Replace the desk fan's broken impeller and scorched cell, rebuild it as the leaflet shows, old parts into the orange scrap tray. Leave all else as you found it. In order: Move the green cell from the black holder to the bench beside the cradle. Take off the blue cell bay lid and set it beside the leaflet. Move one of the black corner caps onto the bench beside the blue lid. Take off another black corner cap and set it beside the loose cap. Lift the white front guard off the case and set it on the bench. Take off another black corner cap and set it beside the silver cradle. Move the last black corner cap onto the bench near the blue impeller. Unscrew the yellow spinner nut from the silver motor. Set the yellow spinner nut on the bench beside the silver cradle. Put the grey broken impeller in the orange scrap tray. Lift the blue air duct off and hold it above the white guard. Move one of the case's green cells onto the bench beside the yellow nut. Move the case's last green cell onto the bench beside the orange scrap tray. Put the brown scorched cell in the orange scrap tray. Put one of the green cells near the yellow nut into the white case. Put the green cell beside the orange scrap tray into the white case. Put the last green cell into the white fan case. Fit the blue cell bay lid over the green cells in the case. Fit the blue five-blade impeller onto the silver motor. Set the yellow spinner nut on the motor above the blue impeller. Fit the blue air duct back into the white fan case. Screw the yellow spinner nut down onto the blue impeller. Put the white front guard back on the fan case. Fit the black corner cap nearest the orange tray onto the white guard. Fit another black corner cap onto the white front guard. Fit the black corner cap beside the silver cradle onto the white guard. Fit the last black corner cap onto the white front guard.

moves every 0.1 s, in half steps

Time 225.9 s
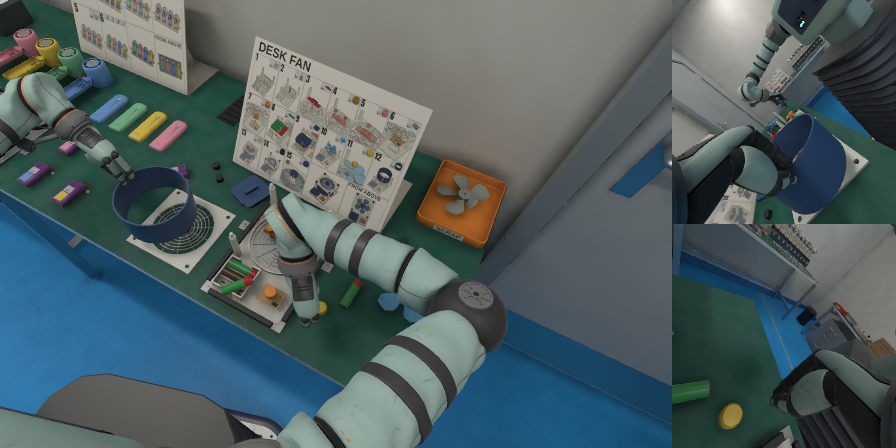C556 R497668313503600506512505401000t512535604i514545605m505537557e544608293 L398655378525596487415528544000t512466604i517458605m504457605e342620329

R402486536501490480500t500486500i499512500m500500502
R398488538501490480500m500500502
R398488536501490480500t500496500m500500502
R402490534501490482500m500500502
R408494533502490484500
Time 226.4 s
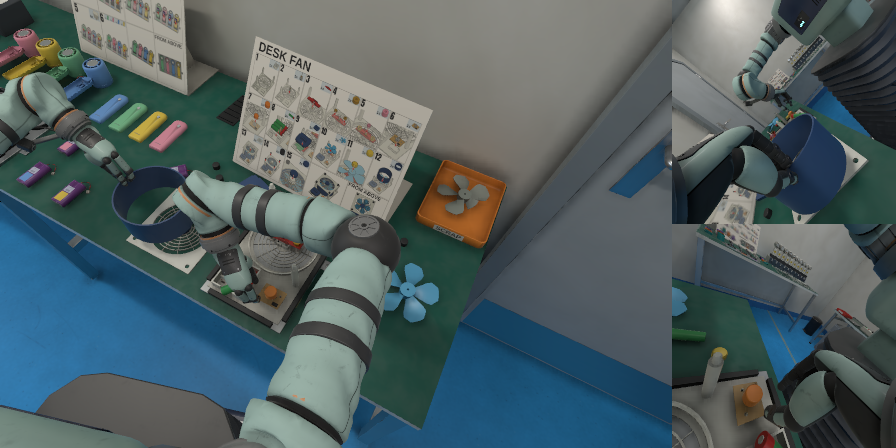C556 R468665324524597506522500403013t512521604i513558605m505537562e512606313 L398655378525596487415529544000t512466604i517458605m504457605e342620329

R430502524504492486500
R458508514503496492500e436506509
R481506507502498498500e469510502
R496502499
hold
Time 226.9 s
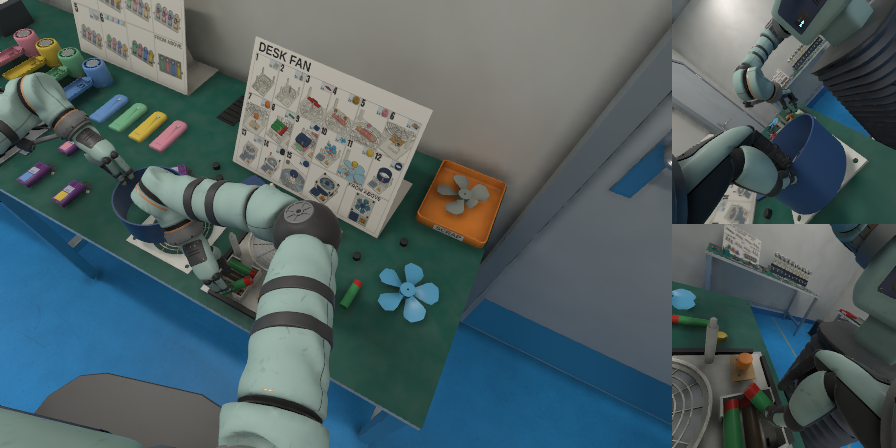C556 R457667329531595508526500403013t512521604i513558605m505537562e497606316 L398655378526596487415529544000t512466604i517458605m504457605e342619329

hold
hold
hold
hold
hold
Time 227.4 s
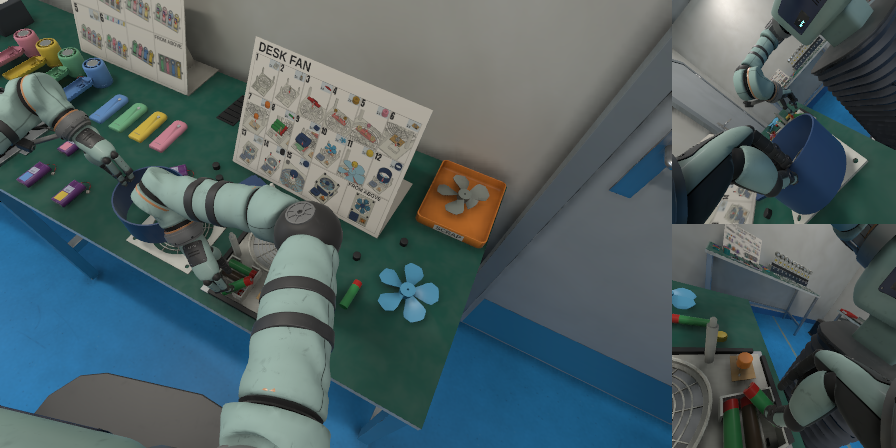C556 R457667329530595508526500404013t512521604i513558605m505537562e497606316 L398655378526596487415529544000t512466604i517458605m504457605e342619329

R506508499500502498500
R510520499501504496500
R510520499
R508514499
R506512499
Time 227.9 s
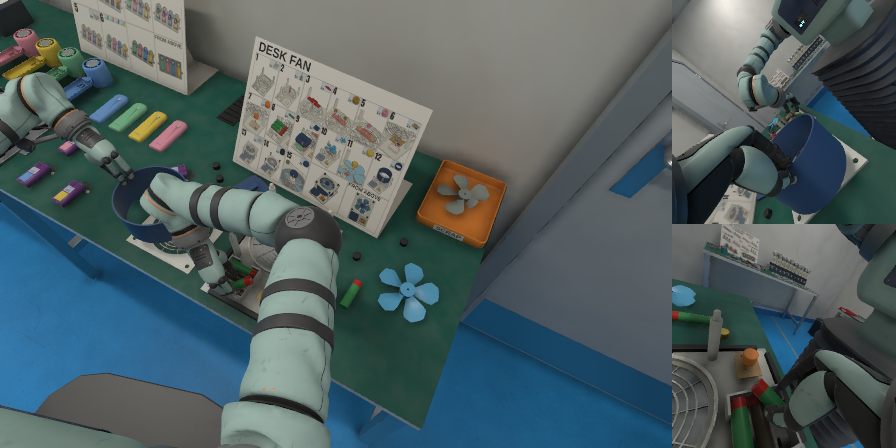C556 R459671329532594508525500403013t512521604i513558605m505537562e497608316 L398655378526596487415529544000t512466604i517458605m504457605e342619329

R506512499
R504506499
Lt506464477m501519486
Rt500503500i499499500
Rt500505500i500496500
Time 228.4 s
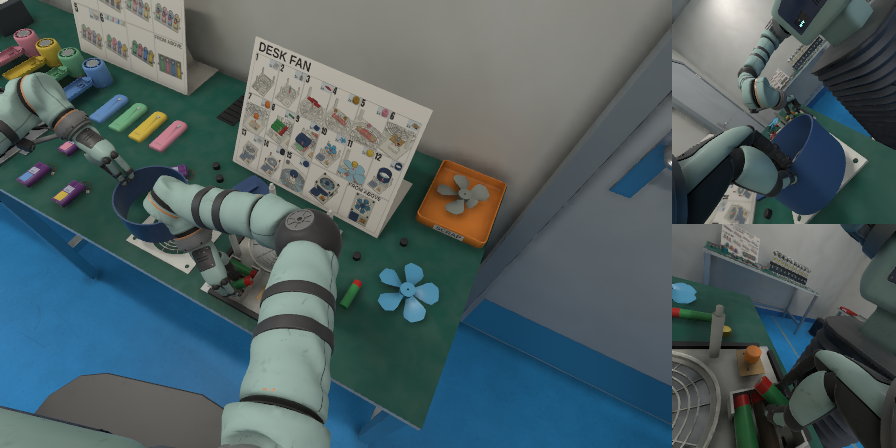C556 R460673330532594508525500403012t513523604i513557605m505537562e497609316 L398655378526596487415529544000t513466604i517458605m503457605e342619329

hold
Rt500504500i500496500
Rt500504500i500496500
Ri500501500
Rt500501499i500497499
Rt501507498i502491497m500500498
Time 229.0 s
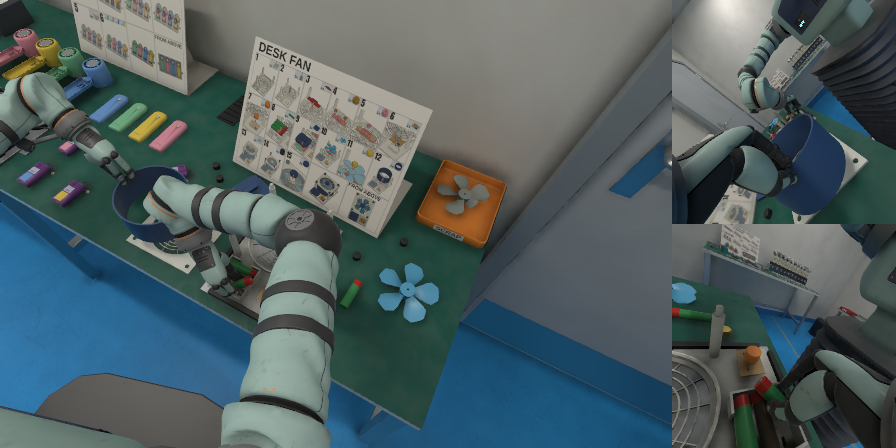C556 R460673330532594508525500403006t513527604i513555606m505537562e497609316 L398655378526596487415529544000t513466604i517458605m503457605e342619329

Rt501512496i502484495m500500497
Rt502515495i503483494
Rm500500497
Rm500500497
hold
Rm500500497
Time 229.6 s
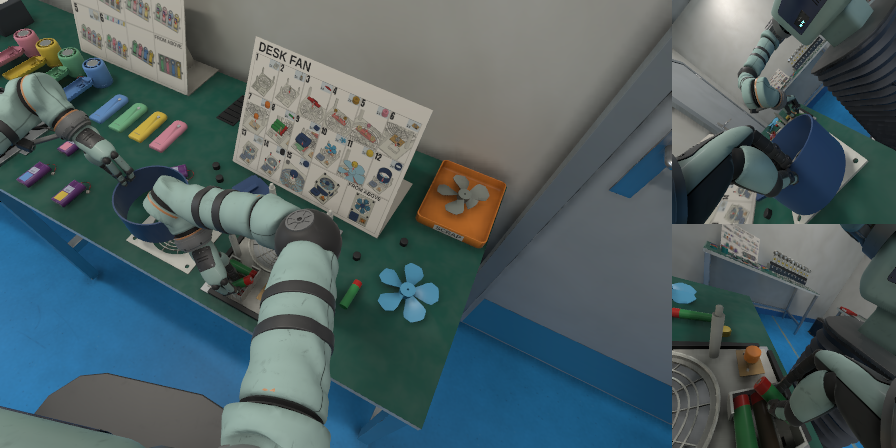C556 R460673330532594508525500403004t513528604i514552605m506537557e497609316 L398655378526596487415529544000t513466604i517458605m503457605e342619329

hold
R503496496
R502486498m500500498
R502476498
R501470496
R501472496i502486495m500501498
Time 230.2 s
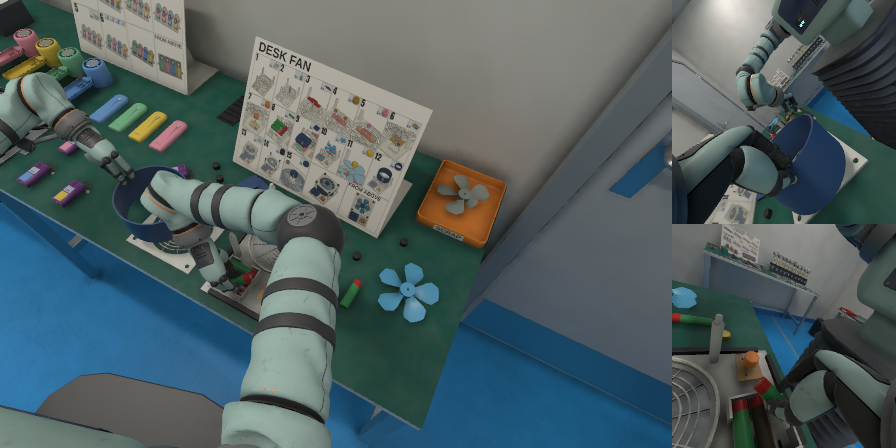C556 R460669330532594508525500403004t513528604i514552605m506537554e498607316 L398655378526596487415529544000t513466604i517458605m503457605e342619329

R503482496
hold
R502496498
hold
hold
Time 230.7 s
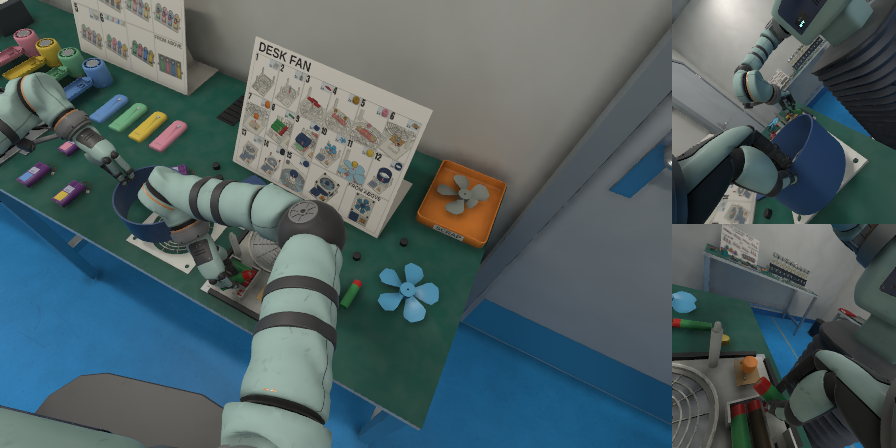C556 R460667330532594508525500403004t513528604i514552605m506538553e498605316 L398655378526596487415529544000t513466604i517458605m503457605e342619329

hold
hold
R501478496
R505462497
R520466491499500504500
R537478481497500508500
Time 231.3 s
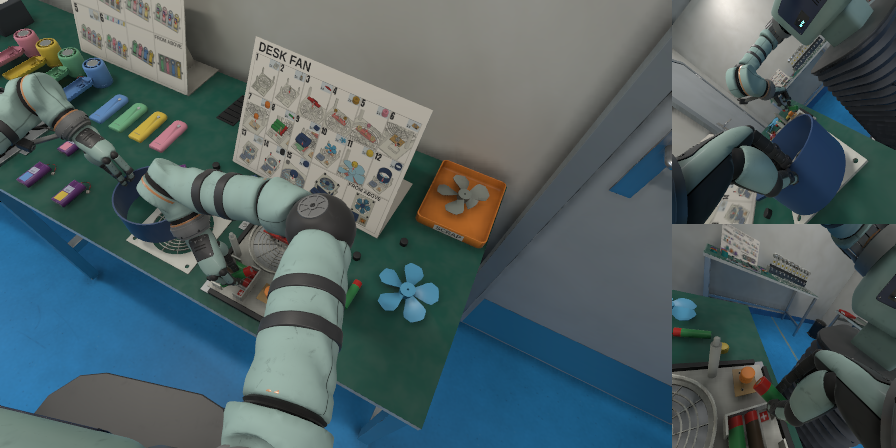C556 R461662329531595508525500403004t513528604i514552605m506538553e501601316 L398655378526596487415529544000t513466604i517458605m503457605e342619329

R565494471496500512500
R586508462496500514500e604518468
R597516455496500516500
R600520454493500517500
R600522454493500517500
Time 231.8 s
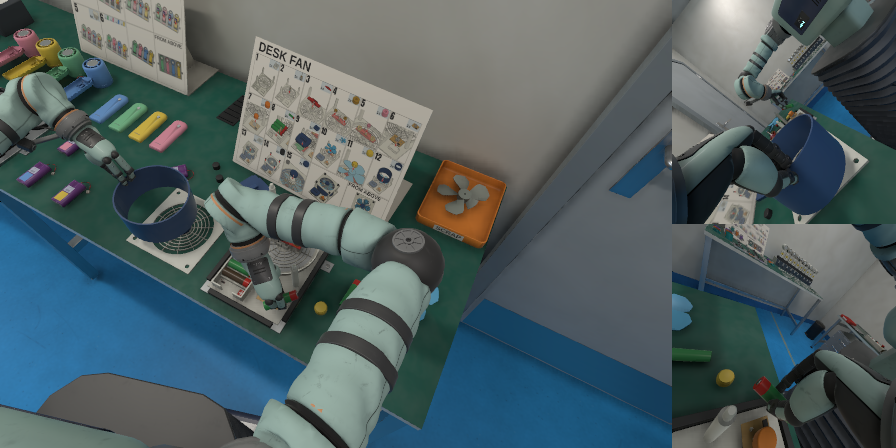C556 R486665318515599504525501403004t513528604i514552605m506538553e529605306 L398655378526596487415529544000t513466604i517458605m503457605e342620329

R599522456493500517500t503515494 Li496533475
R601522456493500517500
R597520457494500515500
R580518463496498514500
R557518472497498510500e535500453
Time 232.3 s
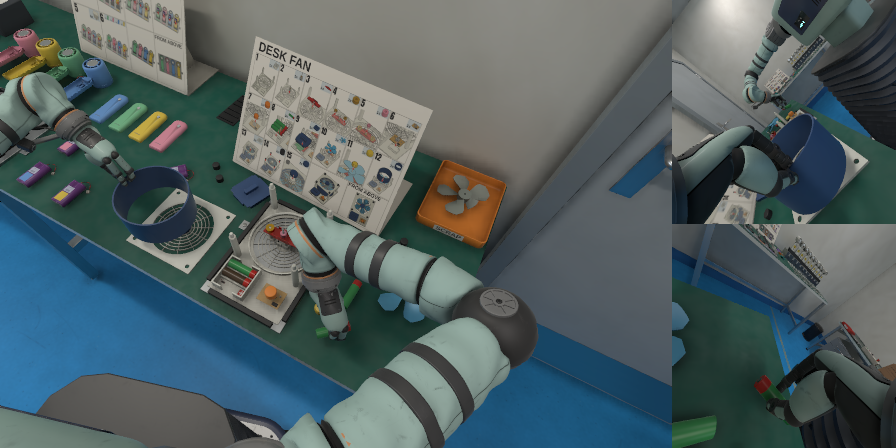C556 R508671307501600501526500403004t514529604i514552605m506538553e551603285 L398655378525596487415529544000t513466604i518458605m503457605e342620329

R531526484497500506500e516516474
R511534494
R502528498
R500516498t501511497i501489497
R500506498t500504499i500496499
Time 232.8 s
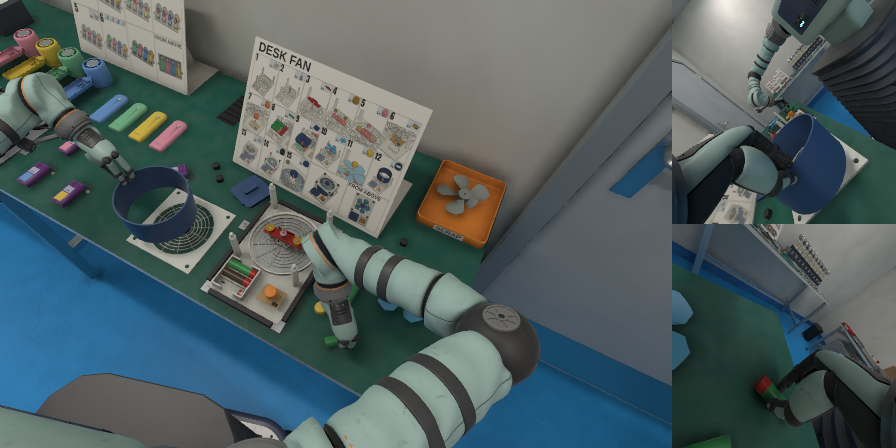C556 R513679306498600499526500403005t514528604i513552605m506538552e552607282 L398655378525596487415529544000t513466604i518458605m503457605e342620329

Rt500499500i500501500
Rt500499500
R498500498t500498500i500502500
Rt500498500i500502500
Rt500495500i500505500m500500502
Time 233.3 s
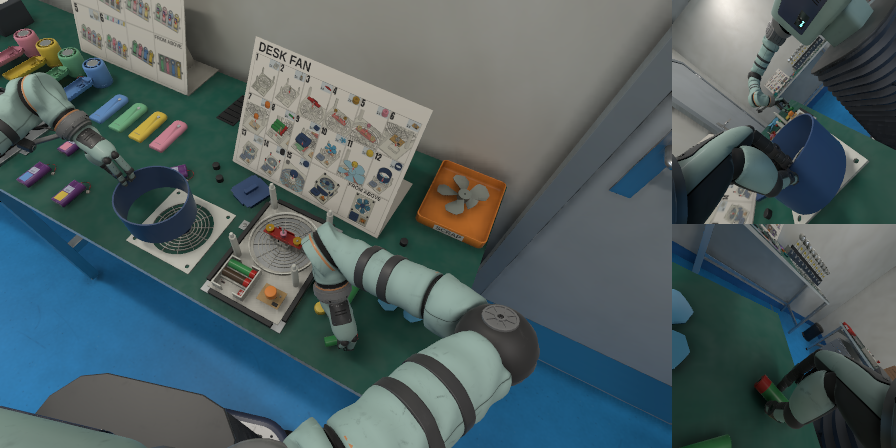C556 R513679306498600499526500403009t514525604i513555605m506538553e552607282 L398655378525596487415529544000t513466604i518458605m503457605e342620329

Rt499494500m500499505
hold
Rm500500505
Ri499500500m500500505
hold
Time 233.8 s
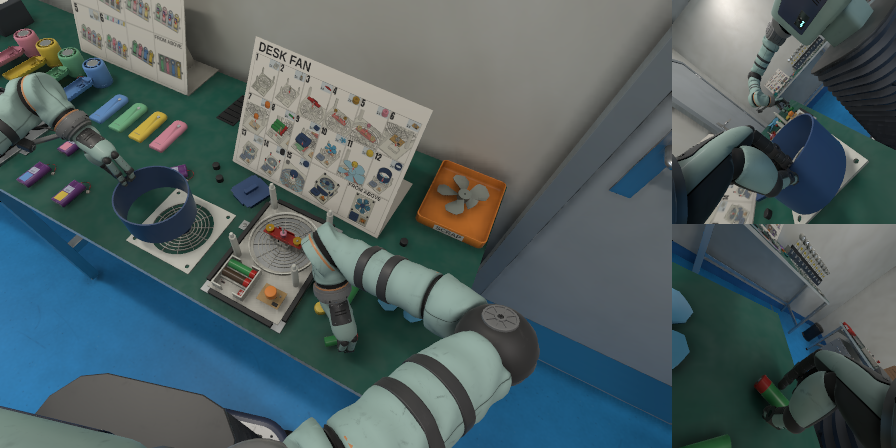C556 R513679305498600499526500403016t513520604i513559605m506537560e552607282 L398655378525596487415529544000t513466604i518458605m503457605e342620329

Rm500499503
hold
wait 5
R498474498
R494452501500496500500t499497501i500503500
R478454509502476500500t499491501i500509500
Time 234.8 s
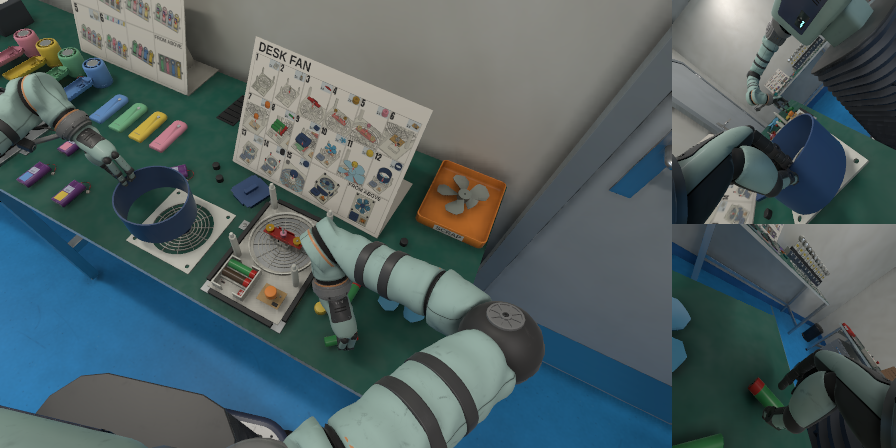C556 R512674306498600499527500404016t513519604i512559605m506536562e553604282 L398655378525596487415529544000t513466604i518458605m503457605e342620329

R465466517504454503500t499486500i500514500
R454472522503440505500t500484500i500516500
R450472525501434504500i500511500
R448472527503434505500
R448472525503434507500
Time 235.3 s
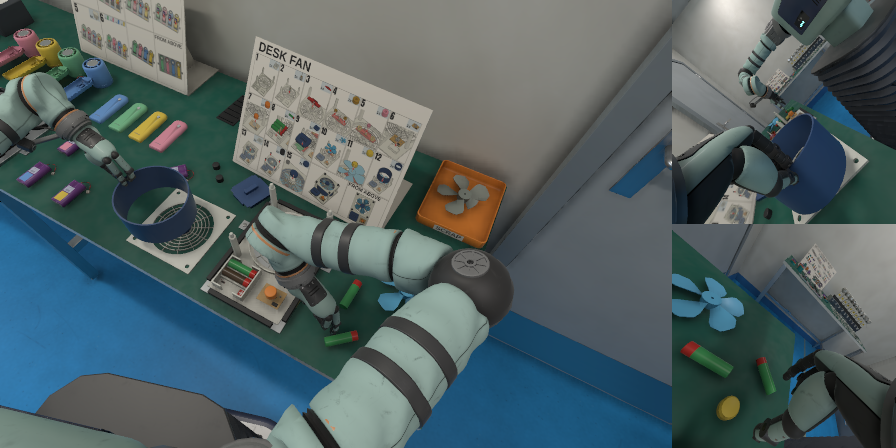C556 R500666313495600501573504432043t513502605i512577606m506536562e542596296 L398655378525596487415529544000t513466604i518458605m503457605e342619329

R450472525503434507500
R450474525503434507500
R450474525503434507500
R450474525505434505500
R450478527505434505500e465476519
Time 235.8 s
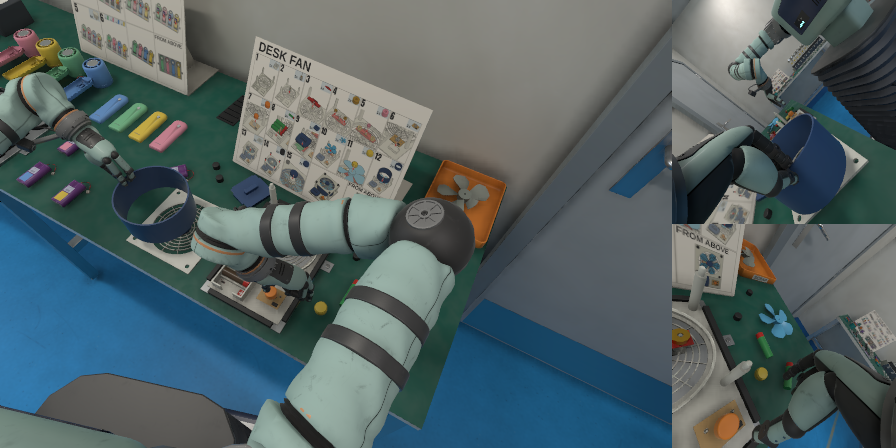C556 R485660320490599498599510490044t513501605i512578606m506536562e530585305 L398655378525596487415529544000t513466604i518458605m503457605e342620329

R448486527503434507500
R450494527501434506500
R450504525501434506500
R450514527499434508500
R450524527497434508500
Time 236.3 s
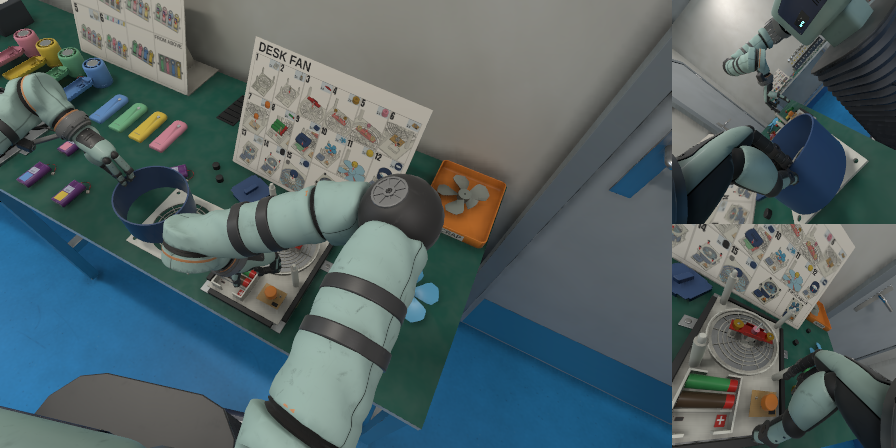C556 R472659327488599492588514545044t513501605i512578606m506536562e522582309 L398655378525596487415529544000t513466604i518458605m503457605e342619329

R450530527497434506500
R452532527497436506500
R461528521499450506500e497532506
R474524512499466506500
R487514506499482504500
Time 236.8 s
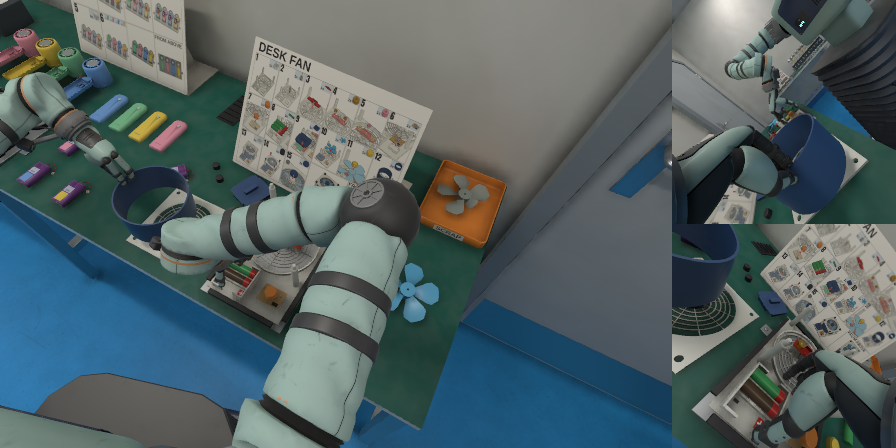C556 R460668335491598483550519584044t513501605i512578606m506536562e518588311 L398655378526596487415529544000t513466604i518458605m503457605e342619329

R498504502502494502500
R500498498
hold
hold
hold
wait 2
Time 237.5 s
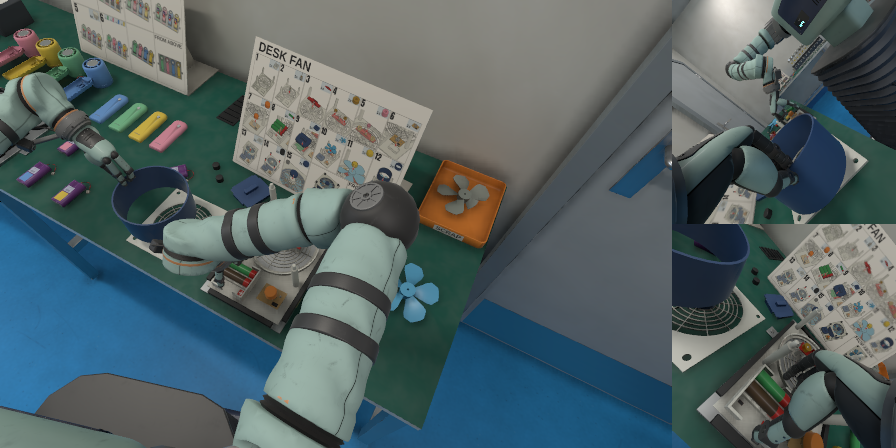C556 R458669335491598483546520587044t513501605i512578606m506536562e518589312 L398655378526596487415529544000t513466604i518458605m503457605e342619329

R503512496
R505526497
R502528498
R502522498
R503514496
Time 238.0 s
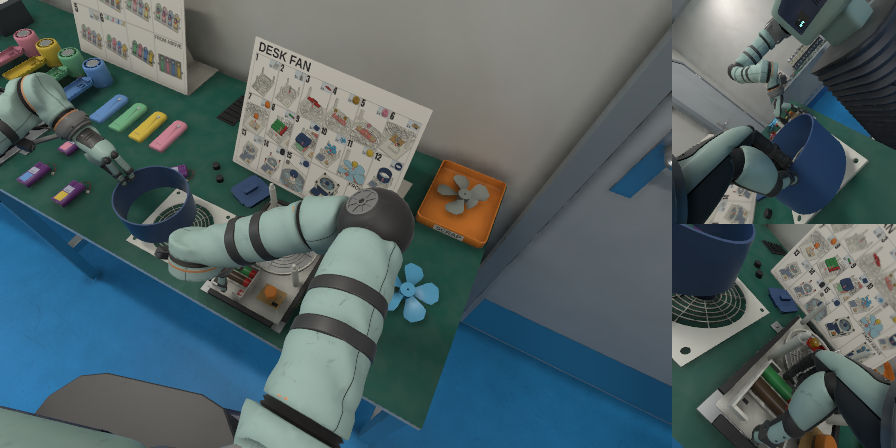C556 R459675335491598483546520587044t513501605i512578606m506536562e517593312 L398655378526596487415529544000t513466604i518458605m503457605e342619329

R501510494
R497504492
R497500490498500502500t500501500i501498500
R501496494492500503500t500502500
R504490501487500506500t500508500i501490501m500500498
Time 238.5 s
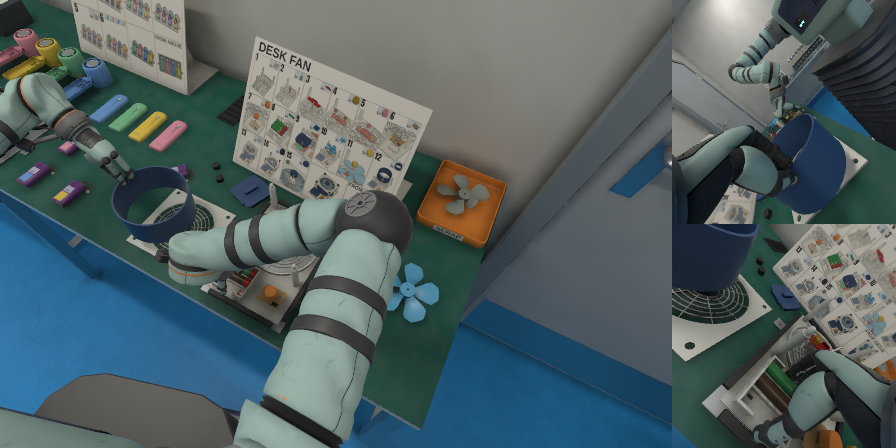C556 R458676334490598481546521586044t513501605i513579605m506536562e517593312 L398655378526596487415529544000t513466604i518458605m503457605e342619329

R504488503487500508500t501515500i501483501m500500497
R506486503487500508500t501514500i501484500
R504486503485498508500t501514499i501482499m500500497
R502488500483498508500t500506500i501487500m500500497
R502488500482500510500t500505500i501487500
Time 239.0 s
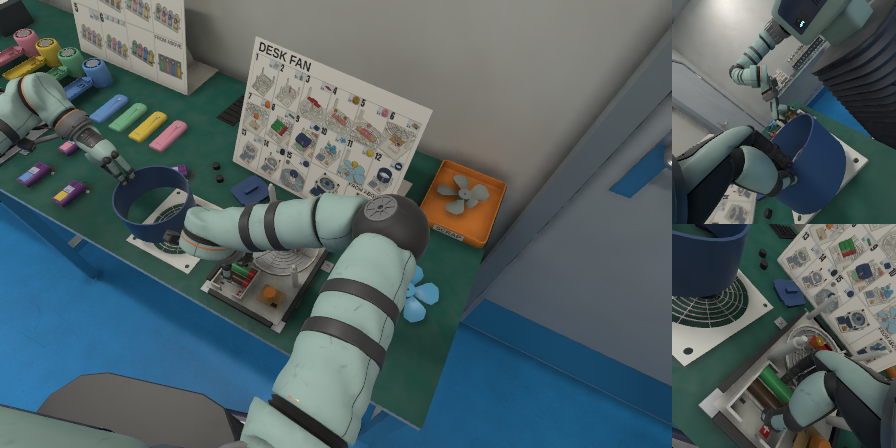C556 R459673336484593468543536583021t514519604i513568606m506536558e522593310 L398655378525596487415529544000t513466604i518458605m503457605e342619329

R502490498482500510500t500498501i501493500m500500497
R500494498487500508500t499494500i499499499m499500505
R500496498491500507500t499496500i499499499
R501498496493500503500i499498499
R500502498498500500500t500503499i500498499m500501502
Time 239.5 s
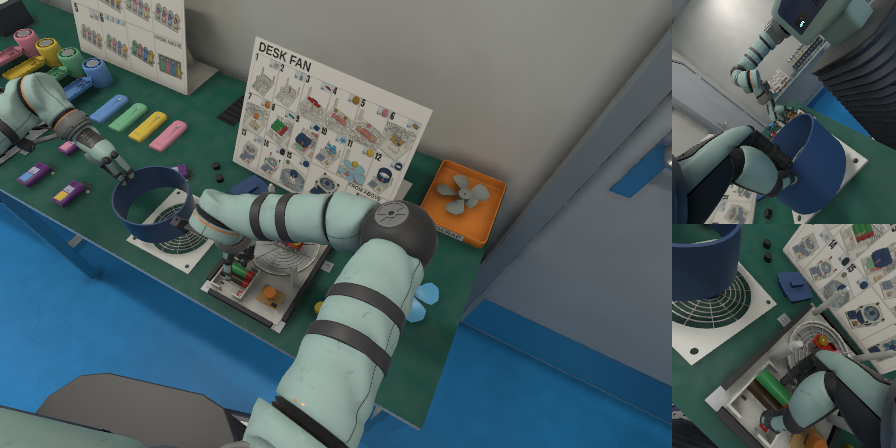C556 R459672336478588458541548578023t513515605i513566605m505536561e524594309 L398655378526596487415529544000t513466604i518458605m503457605e342619329

R500504498504500499500t501508498i501493499m500501500
R501504496511500495500t501508498i501493499m500500498
R501504496513500494500t500506499
R500504498511500494500i501494500m500500497
R502504500511500495500t500503500i501494500
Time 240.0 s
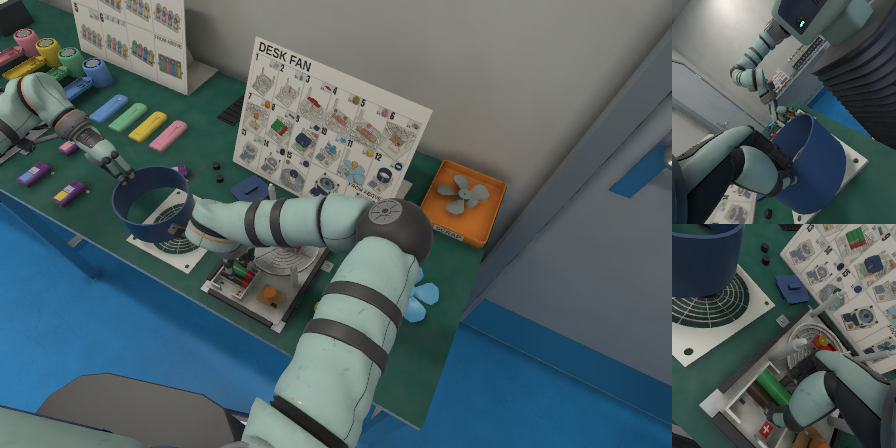C556 R460674337482592465542540581013t513524603i513561605m505536560e523594310 L398655378525596487415529544000t513466604i518458605m503457605e342619329

R502502500509500495500t500504499i500493499m500500498
R502500500t500506499i500492498m500500498
R504500501502500498500t500507499i500491498
Rt500506499i501491498
Rt500507498i501491498m500500499
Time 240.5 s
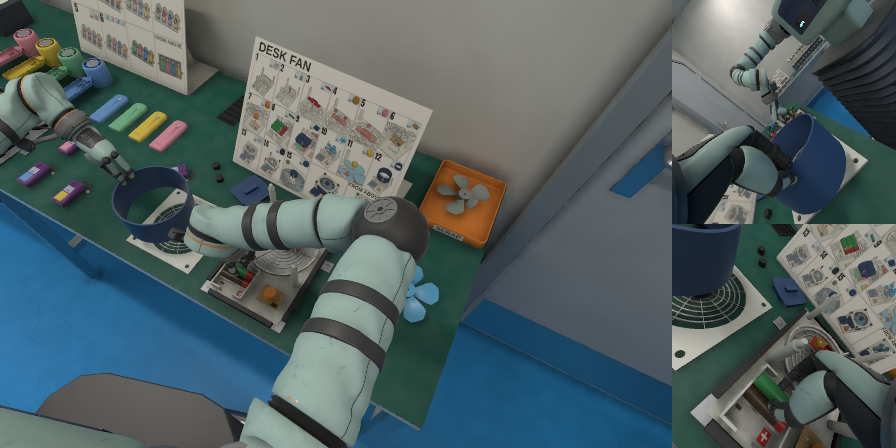C556 R460675338484594469543535583005t513529603i513555604m505537557e522594310 L398655378526596487415529544000t513466604i518458605m503457605e342619329

Rt500508498i501490498
Rt501510497i502489497m500501499
Rt501510497i502488497
Rt501512496i502486496m500501499
Rt501513496i502485495
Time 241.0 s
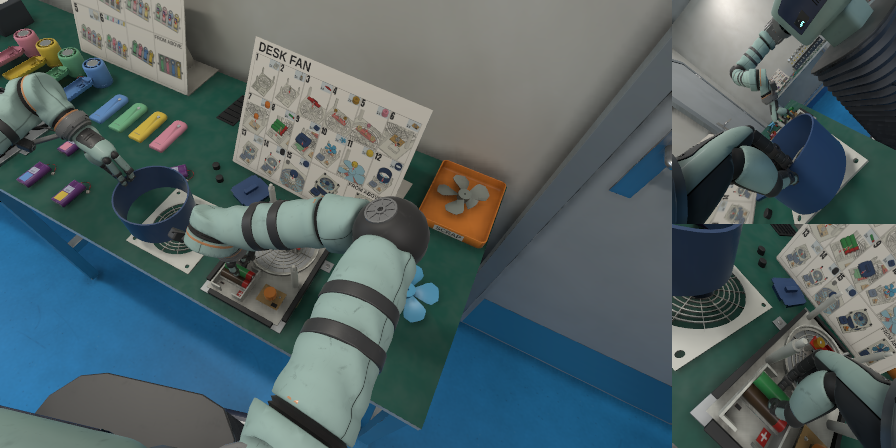C556 R460675338484594469543535583004t513530603i513555604m505537555e522594310 L398655378526596487415529544000t513466604i518458605m503457605e342619329

Rt501514495i502483494m500500499
Rt501515495i502482494m500500499
R500496498t502516494i503481493m500500498
R500488498
R501480496
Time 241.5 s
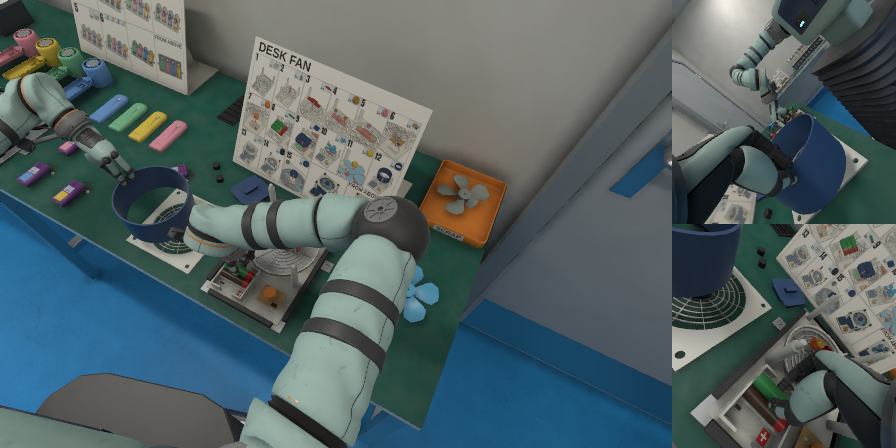C556 R460674338484594469544535583004t513530603i514554605m505538553e522593310 L398655378526596487415529544000t513466604i518458605m503457605e342619329

R501474496
R500476498
R500484500
hold
hold
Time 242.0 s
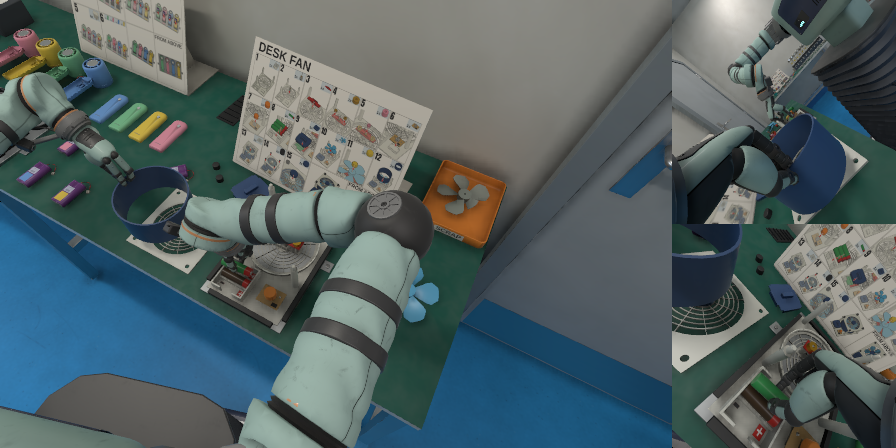C556 R460670338484594469543535583004t513530603i515554605m505537553e522590310 L398655378526596487415529544000t513466604i518458605m503457605e342619329

hold
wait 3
R502484484511500495500t503517493i501483494 Li496533474
R508470475522500491500
R529460484517500492500
R553454499509500495500
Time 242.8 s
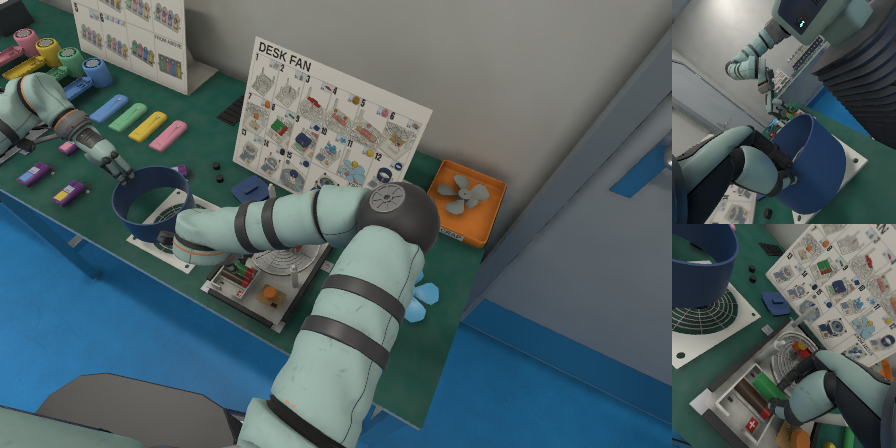C556 R463665335488597479545524586004t514530603i514554605m505537553e524585308 L398655378526596487415529544000t513467604i518458605m503457605e342619329

R572450508505500497500
R579448511505500497500
R577456511
R571472510503500496500
R579492511505500497500
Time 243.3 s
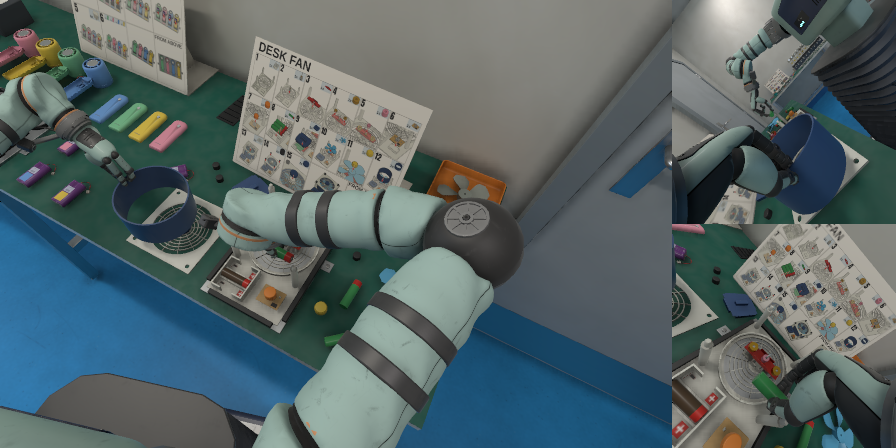C556 R481654338490598482545520587004t514530603i514554605m505537553e539576296 L398655378526596487415529544000t513467604i518458605m503457605e342619329

R591508513507500497500
R599518514507500497500
R601522514507500497500
R601522514507500495500
R599522512507500495500
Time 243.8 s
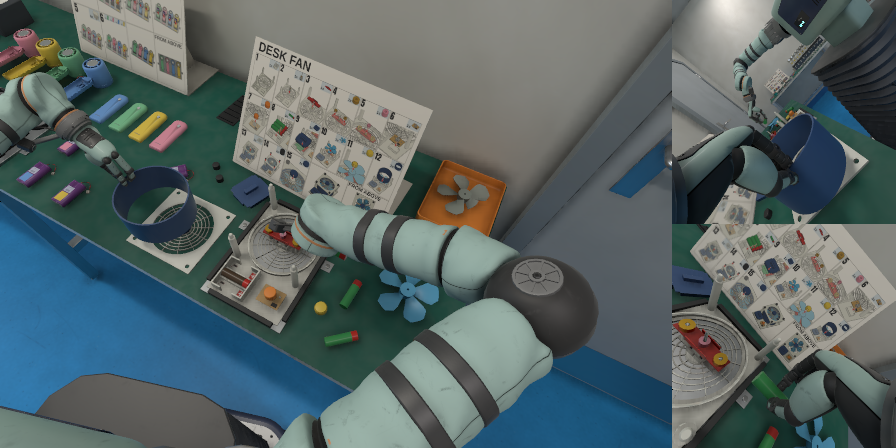C556 R510659343494599488546514588004t514530603i514554605m505537553e552579281 L398655378525596487415529544000t513467604i518458605m503457605e342619329

R599520514507500497500
R599520514507502497500
R599520514507502497500
R599520514507500497500
R599520514507500495500
